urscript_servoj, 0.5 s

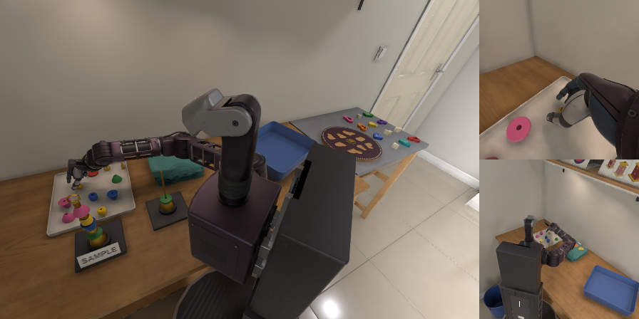R joints 75 19 -75 76 44 -55 89, 662 35 46, 15 54 -83, 96 -27 0, 19, tips 13 18 105, 13 61 106, 5 37 63, -8 34 56, -18 33 50. Torso joints 529. Base. Camera -62 280 656, 28 -72 -63, -90 -43 10
servoj([1.3109, 0.3381, -1.3170, 1.3251, 0.7743, -0.9676, 1.5587])
rq_move(196)
set_thumb([0.013, 0.018, 0.105])
set_index([0.013, 0.061, 0.106])
set_middle([0.005, 0.037, 0.063])
set_ring([-0.008, 0.034, 0.056])
set_little([-0.018, 0.033, 0.050])
set_torso([0.529])
set_base([0.000, 0.000, 0.0000])

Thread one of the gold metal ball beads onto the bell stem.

servoj([1.3177, 0.4643, -1.2799, 1.4106, 0.8448, -0.9788, 1.4889])
rq_move(185)
set_thumb([0.013, 0.015, 0.104])
set_index([0.012, 0.063, 0.106])
set_base([0.000, 0.000, -0.0001])
